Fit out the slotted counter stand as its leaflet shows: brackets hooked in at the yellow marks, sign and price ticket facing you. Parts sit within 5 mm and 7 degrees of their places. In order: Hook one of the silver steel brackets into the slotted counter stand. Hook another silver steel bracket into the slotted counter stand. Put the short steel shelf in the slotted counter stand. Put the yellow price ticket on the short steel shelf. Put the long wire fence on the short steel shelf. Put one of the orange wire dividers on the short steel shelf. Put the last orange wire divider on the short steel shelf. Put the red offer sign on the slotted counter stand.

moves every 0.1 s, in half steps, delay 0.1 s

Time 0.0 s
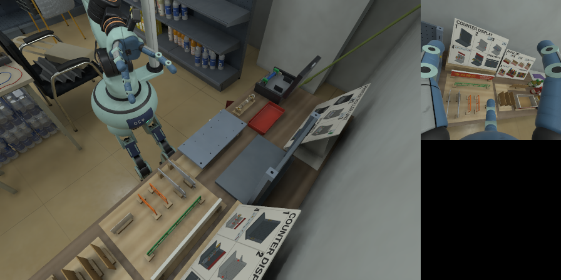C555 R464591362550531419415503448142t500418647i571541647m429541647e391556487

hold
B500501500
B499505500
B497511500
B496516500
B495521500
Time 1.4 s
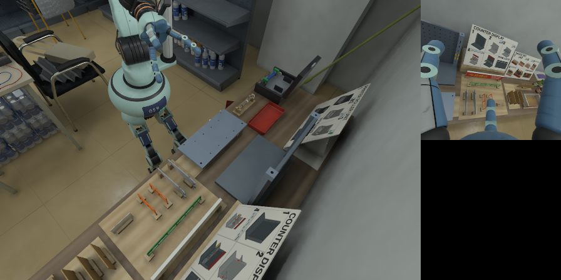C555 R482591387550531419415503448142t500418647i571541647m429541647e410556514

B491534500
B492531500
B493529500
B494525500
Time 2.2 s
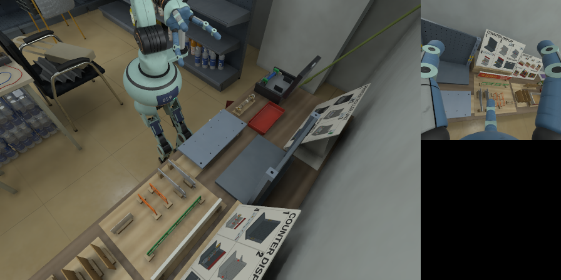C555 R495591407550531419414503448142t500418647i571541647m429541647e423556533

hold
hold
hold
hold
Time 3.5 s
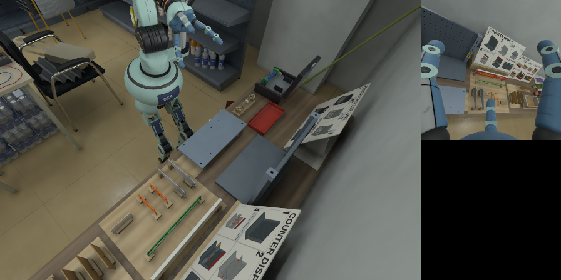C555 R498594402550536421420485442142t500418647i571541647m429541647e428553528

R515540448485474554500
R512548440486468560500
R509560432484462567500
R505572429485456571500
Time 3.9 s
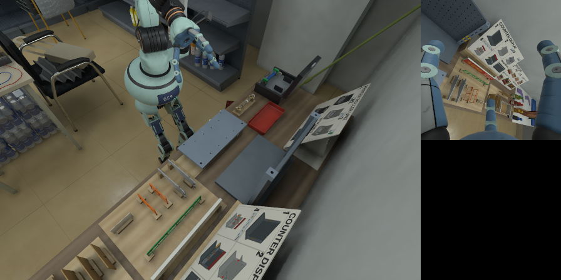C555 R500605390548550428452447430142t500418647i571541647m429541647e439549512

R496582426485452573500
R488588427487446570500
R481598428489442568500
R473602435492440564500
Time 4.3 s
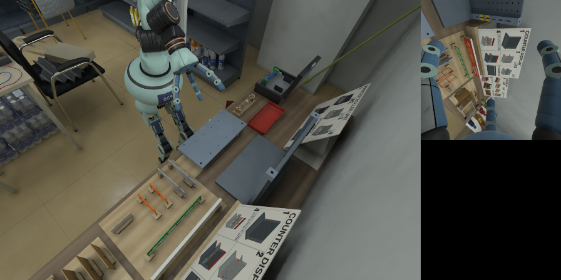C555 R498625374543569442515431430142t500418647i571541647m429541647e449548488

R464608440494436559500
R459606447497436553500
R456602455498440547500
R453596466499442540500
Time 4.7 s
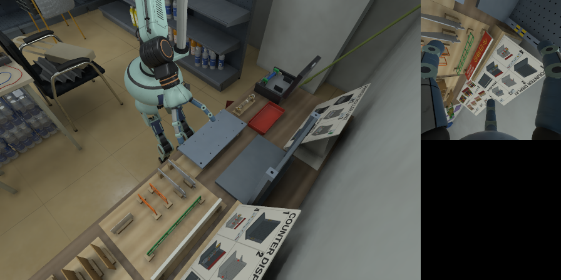C555 R489649363536584459571447453142t500418647i571541647m429541647e453554463

R456586473502448532500
R459576481503456526500
R464562487503464520500
R471548492502470514500
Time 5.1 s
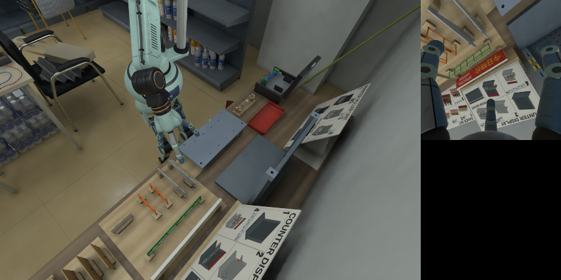C555 R480666359531591473591464481142t500418647i571541647m429541647e454562448

R481532494501480508500
R492516497501492504500
R498506500500498502500
hold
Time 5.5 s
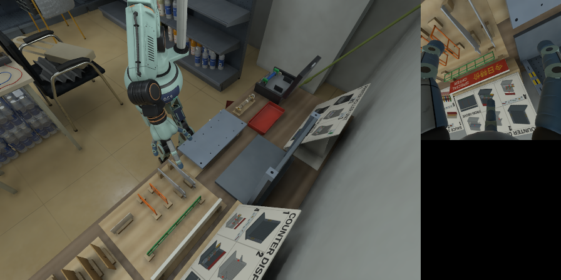C555 R477670358530593477594467490142t500418647i571541647m429541647e453564445

hold
hold
R500522500t500509500i492495500m508495500
R500548500t500512500i490494500m510494500
R500572500t500511500i491495500m509495500
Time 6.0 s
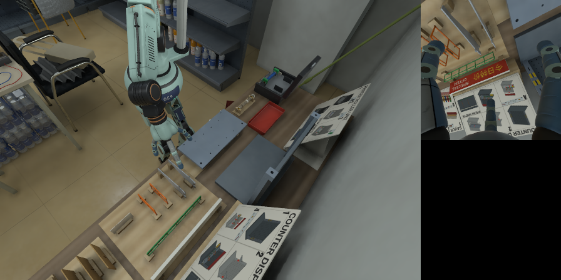C555 R477674358530593477594468490136t500424647i566538647m434538647e453566442

R500586500t500508499i491495499m509495499
R500592500t500506500i491495500m509495500
R500584500t500505500i491495500m509495500
R500566500t500506500i490494500m510494500
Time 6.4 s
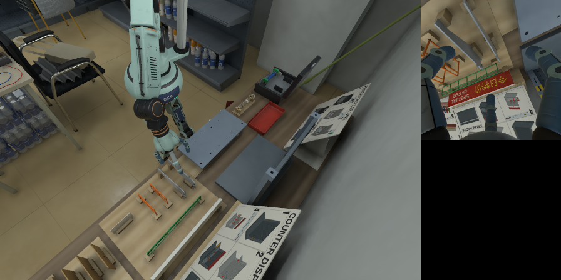C555 R477692358530593477594467490110t500435647i554531647m446531647e455574433

R500546502t500507500i490494500m510494500
R500522502t500508500i490494500m510494500
Rt500508500i490494500m510494500
R500500500t500508500i490494500m510494500
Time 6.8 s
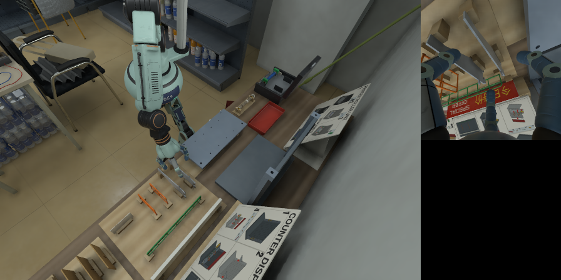C555 R478701358530593477594467490086t500444647i542524647m458524647e455577430

Rt500508500i489494500m511494500
Rt500509500i489494500m511494500
Rt500512500i490494500m510494500
Rt500512500i495497500m505497500
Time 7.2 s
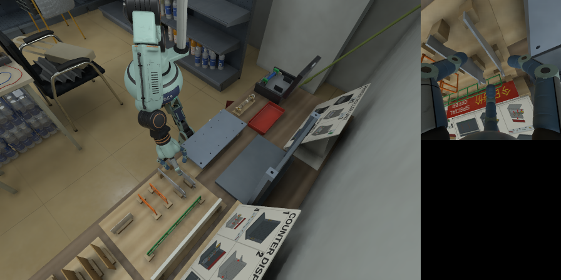C555 R478701358530593477594467490059t500455647i529517647m471517647e455577430

Rt500512500i496498500m504498500
Rt500504500i496498499m504498499
Rt500509497i486492494m514492494
Rt500506500i497498500m503498500
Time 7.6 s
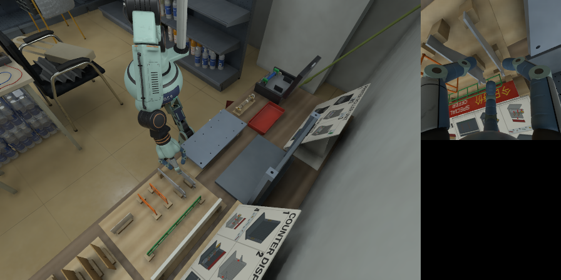C555 R478701358530593477594467490042t500467647i523513646m477513646e455577430

R506516497502500500500t500504500i498499501m502499501
R511534493504500499500t500502501i500500502m500500502
R515540490t500504501i497498501m503499501
R513536490t500504500m503498500
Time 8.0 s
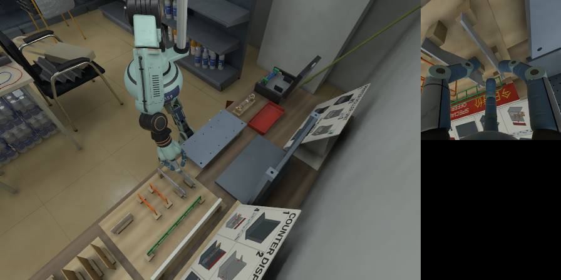C555 R479705357530593478594467489030t500473646i518511646m482511646e456581426

R509530493t500505500i496498500m504498500
R507526495t500505500i496498500m504497500
R506516497t500505500i496497500m504498500
Rt500505500i496497500m504498500
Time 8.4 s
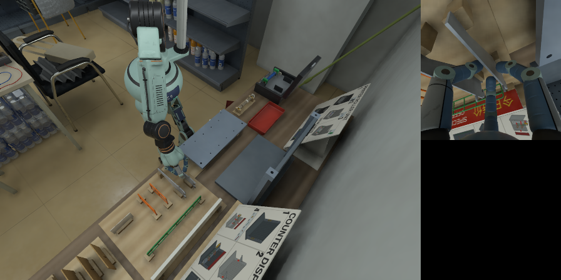C555 R481712356530593479594467489019t500479647i514508647m486508647e458585423

Rt500505500i495497500m504498500
Rt500505500i495498500m504497500
Rt500505500i495497500m504497500
Rt500505500i499500499m505497500
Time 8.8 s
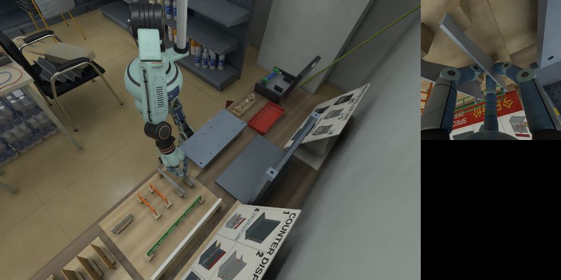C555 R481712356530593478594467490009t500486647i510506647m490505647e458585423

Rt500505500i500500499m506498500
Rt500505500m506498499
Rt500505500
Rt500503498i494497497m506497496
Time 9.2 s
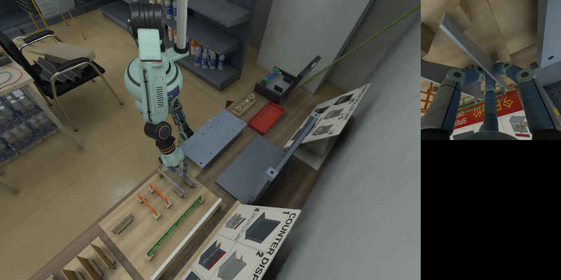C555 R481712356530593478594467489003t500491647i511506647m493503648e458585423

Rt500513492i481489488m519489487
Rt500522485i471483477m529483475
Rt500525482i467482472m533482469
hold
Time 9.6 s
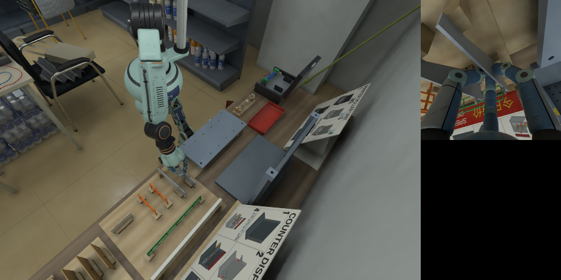C555 R481712356530593478594467489000t500493646i509504646m495502647e458585423

hold
Rm532482470
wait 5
R500498500
R500488500
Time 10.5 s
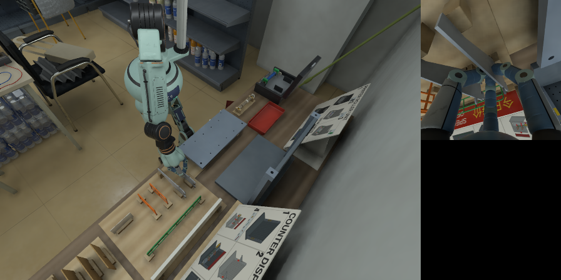C555 R481712356530593478594467489000t500494645i509504646m495502646e458585423

R500476500
R500466500
R500456500
R500458502
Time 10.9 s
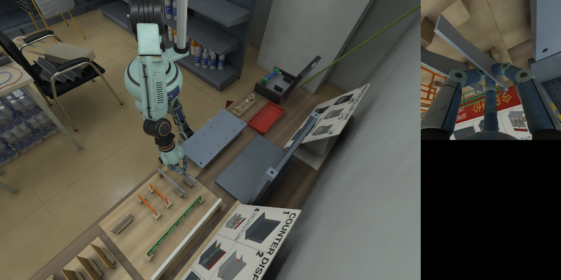C555 R481705356530593478594467489000t500494645i509504646m495502646e457581426

R500466500
R500480500
hold
hold
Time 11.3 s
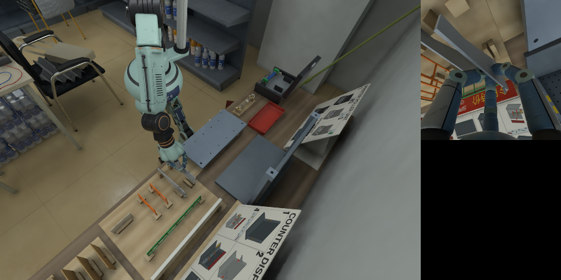C555 R481700356530593478594467489000t500494645i509504646m495502646e457579429

R502478502
R511456507
R539454521
R567466534
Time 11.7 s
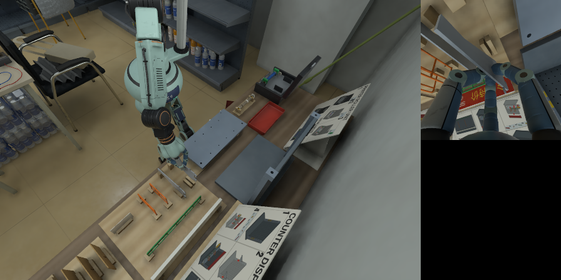C555 R485693358530593478594467489000t500494645i509504646m495502646e458574433

R584480542500502500500
R593490546
R597494550i469483473
R595494548502500498500
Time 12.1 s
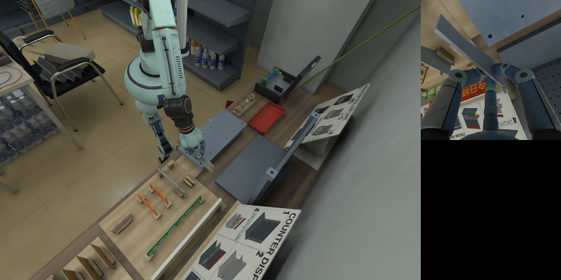C555 R505690368529593478594468488000t500494645i509504646m495502646e466571440

R595494546
R595494546500500498500
R595494548
R593494548500502498500
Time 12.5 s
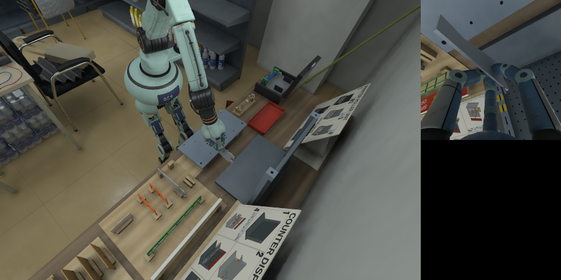C555 R526689378530593478594467488000t500494645i509504646m495502646e475570445

R593494548
R595494548
R595494548500500498500
R595494548
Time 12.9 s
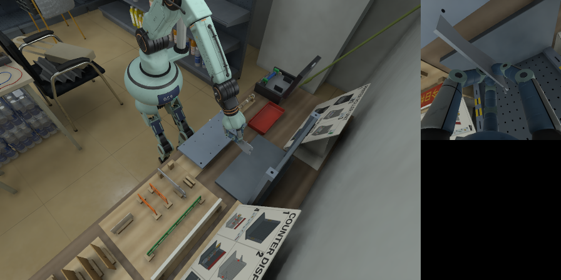C555 R547688388530593477593467487000t500494645i509504646m495502646e484572450

R595492548
R595494548502502498500
R595494550
R593494546499500496500
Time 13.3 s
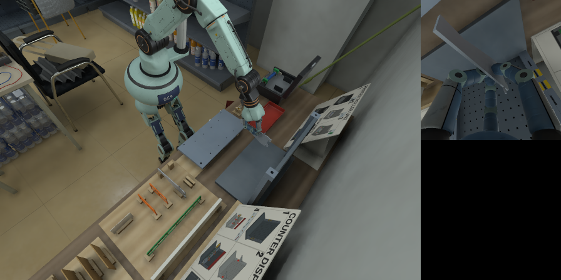C555 R568687399530593477593466486000t500494645i509504646m495502646e493576454

R590494539
R578496526
R559498502
R538498485
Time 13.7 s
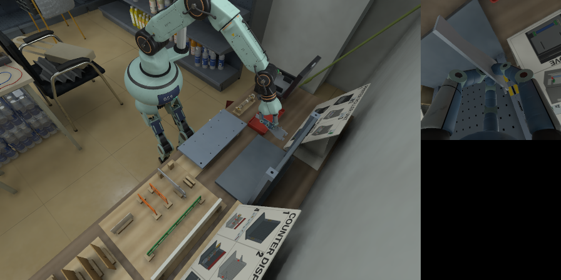C555 R584687404531592476593465486000t500494645i509504646m495502646e501582456

R518498486
R505500495
hold
hold
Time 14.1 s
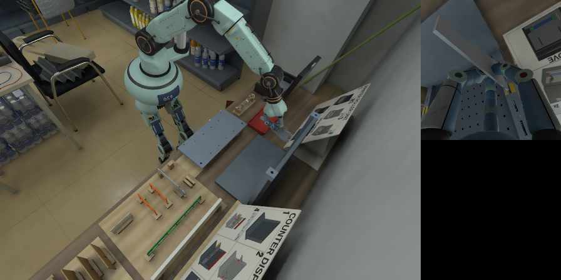C555 R587687402531592477593465487000t500494645i509504646m495502646e503585455

hold
R505498493500502500500
R511498489
R513498488498502500500
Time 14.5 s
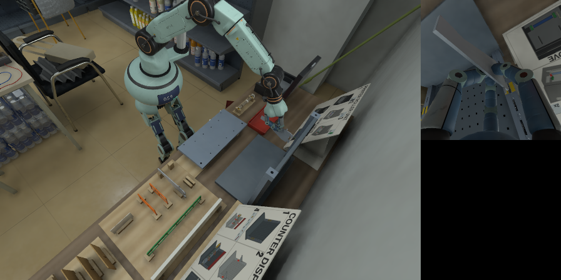C555 R588686401531592476593465486000t500494645i509504646m495502646e504586454

R511498491
hold
hold
hold
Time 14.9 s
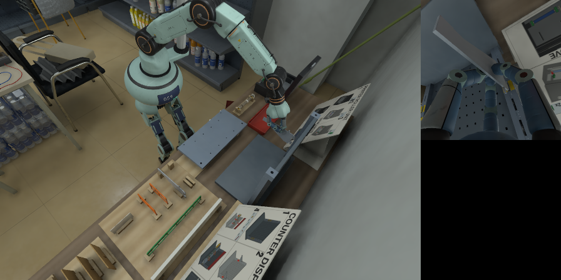C555 R590686400531592475593465485000t500494645i509504646m495502646e505587454

R502500502500504500500
hold
R502498502500502500500
hold
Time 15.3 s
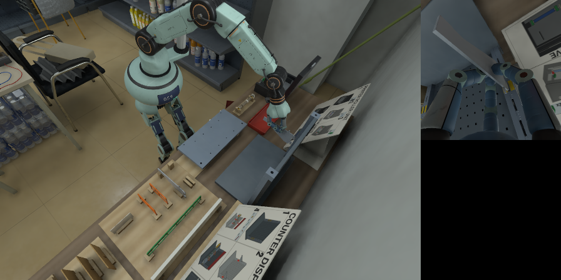C555 R590686400530592475592465484000t500494645i509504646m495502646e505587454

hold
hold
R503500496
R507500493
R505500493
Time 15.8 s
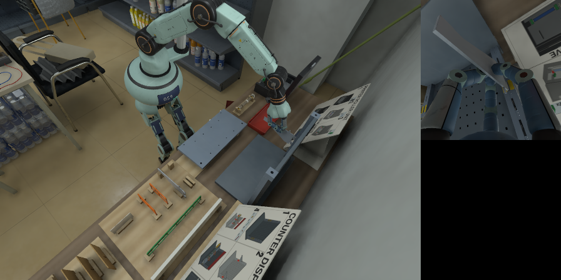C555 R591686399530592475592465483000t500494645i509504646m495502646e505588454

R503500496
R503500496
hold
hold
R498502502
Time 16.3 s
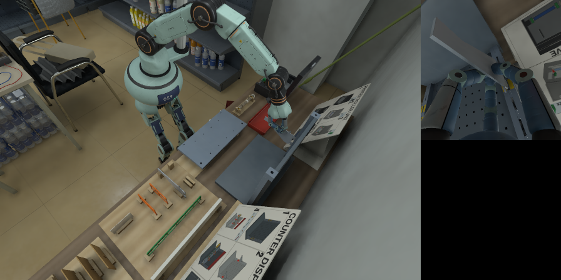C555 R591686399530592475592465483000t500494645i509503646m495502646e506589454

R495502509
R495500509
hold
hold
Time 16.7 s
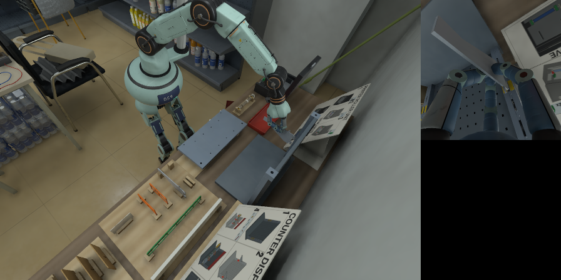C555 R590686400530592475592465483000t500494645i509504646m495502646e505587454

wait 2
R500498500500502500500
hold
R500500500
hold
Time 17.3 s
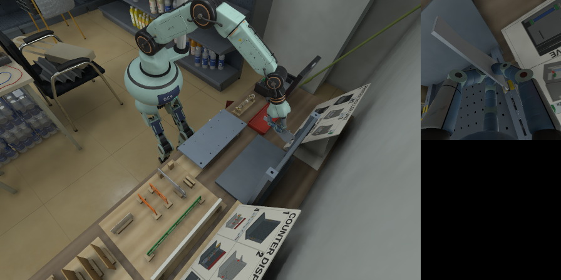C555 R590686400530592474592465483000t500494645i509504646m495502646e505587454

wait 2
R503498496
R505496493
R505498493
R503500496
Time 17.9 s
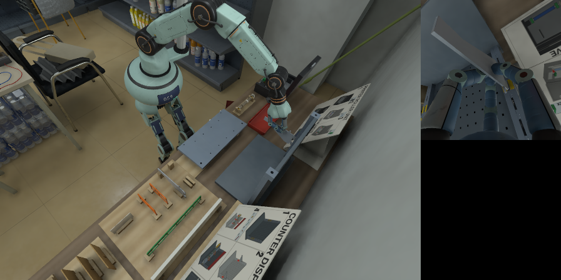C555 R591686399530592474592465483000t500494645i509504646m495502646e506588454

R503500496
hold
hold
R499502504
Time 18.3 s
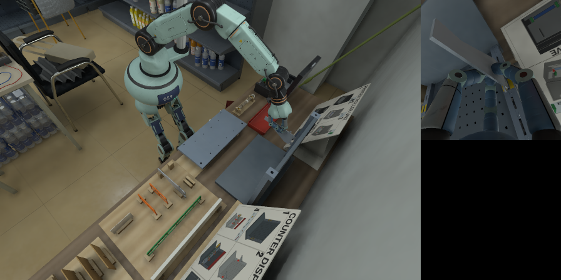C555 R591686399530592475592465483000t500494645i509503646m495502646e506589454

R493502509
hold
hold
hold
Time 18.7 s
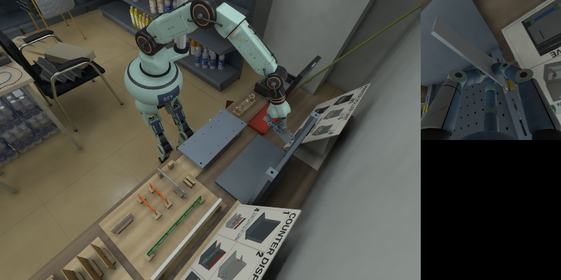C555 R590686400530592474592465483000t500494645i509504646m495502646e505587454

R504498498
R505498493
R505498493
R505498493
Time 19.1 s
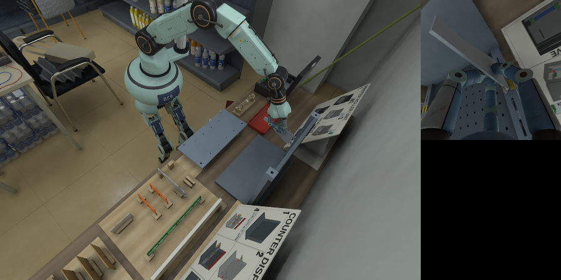C555 R591686399530592475592465483000t500493645i509503646m496502646e505588454

hold
hold
hold
R500498502
R497500506
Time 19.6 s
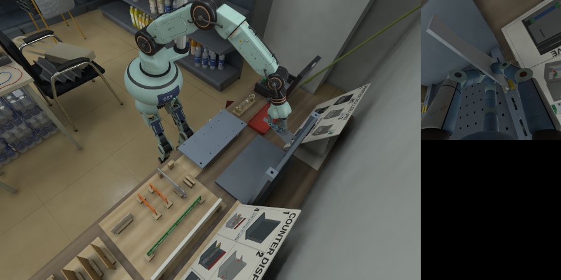C555 R591686399530592475592465483000t500493645i510503646m496502646e505588454

R497502506
hold
hold
R498498500
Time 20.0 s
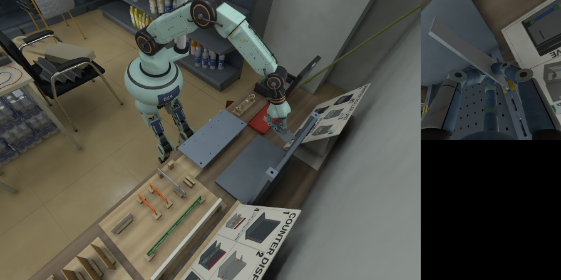C555 R590686400530592474592465483000t500494645i509503646m496502646e505588454

hold
hold
R500498500502502498500
R500498500504504498500
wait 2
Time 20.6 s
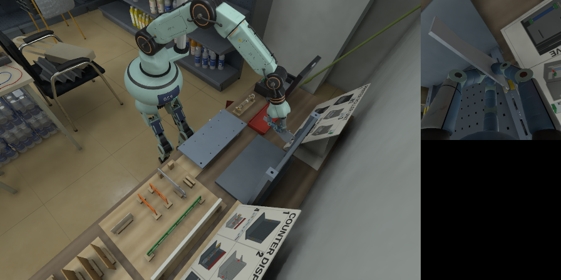C555 R590686400531592475591464481000t500494645i509503646m496502646e505587454

hold
R503498496
R507498491
R507498493
R503500496
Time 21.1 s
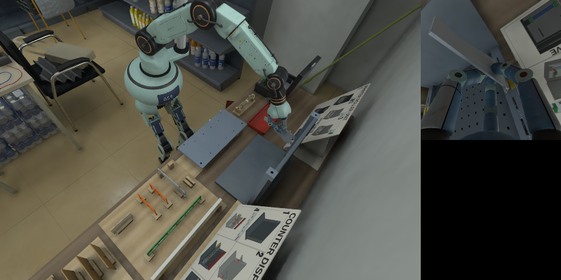C555 R591686399531592475591464480000t500494645i509503646m496502646e506589454

R502498498
hold
hold
hold
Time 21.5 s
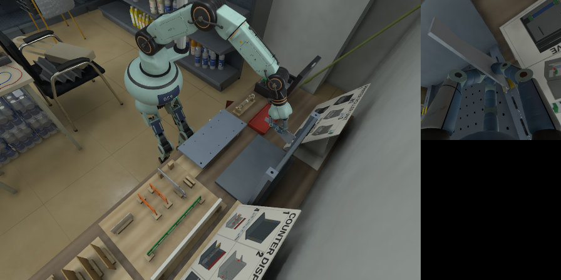C555 R592686398531592475591464481000t500494645i509503646m496502646e506589453

R503500496498498498500
R505502493498498496500
R505502493498498498500
R503502496
R502506498
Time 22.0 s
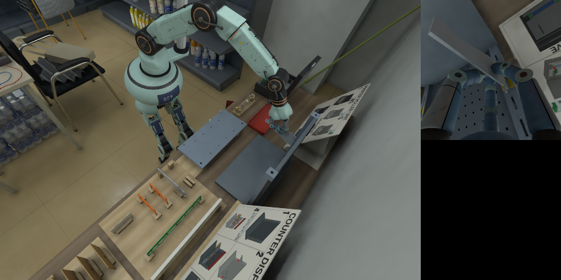C555 R593687397532591474591463482000t500494645i509503646m496502646e506590453

R502510500
R500512500
R500510500
R500506500
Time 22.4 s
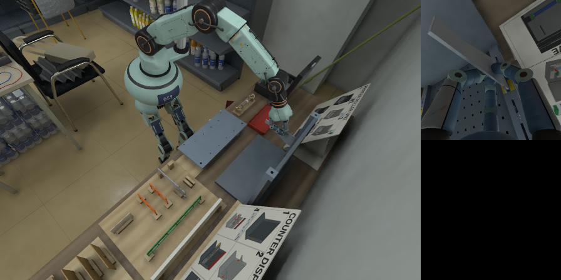C555 R593689397532591474591463483000t500494645i509503646m496502646e507591452

R500502500
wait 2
Rt500520486i471486477m528485475
Rt500504494i487495490m511495489
Rt500486500i507506499m489507499
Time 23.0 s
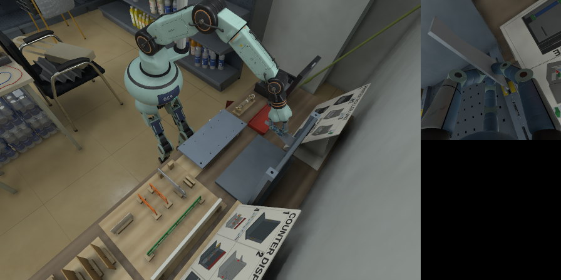C555 R593689397532591474591463483000t500493645i510503646m495502646e507591452

Rt500482502i515511501m481512501
Rt500481503i516512502m481513503
Rt500490502i511507502m487508502
Rt500496500i504502500m495503500
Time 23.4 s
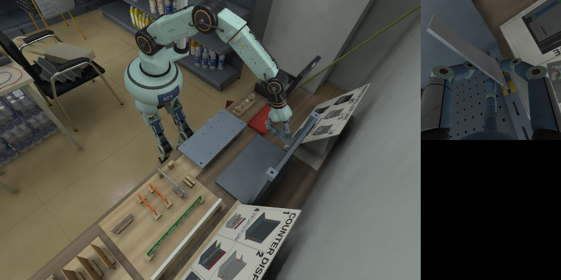C555 R593689397532591474591463483039t500473647i524514647m477514647e507591452

hold
Ri499500500
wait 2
R495478505
R485454508
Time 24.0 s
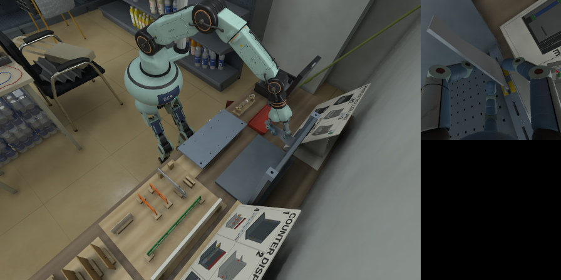C555 R592687397532591474591463483040t500472646i524514647m476514646e506590453

R467436506
R447432499
R426450485
R410476471502498502500
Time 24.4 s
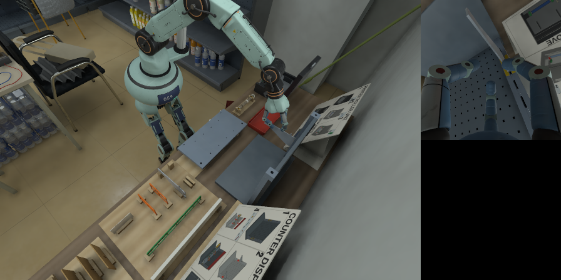C555 R581675397532591474591463483040t500472646i524515647m476514646e496578456

R402500462
R404514456500498502500
R404522456
R402524456500498502500
